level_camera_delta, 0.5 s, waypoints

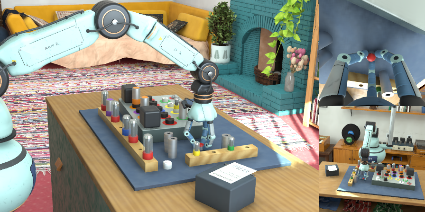R 147 617 1509, 0 100 1, 99 0 12, 21, tips 0 -19 147, 14 8 148, -17 10 147. Base. Camera 646, 0 31 95, 100 -1 0

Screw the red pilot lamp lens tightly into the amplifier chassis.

R500498500500500500483t500510495i486492491m513492493 B500500500
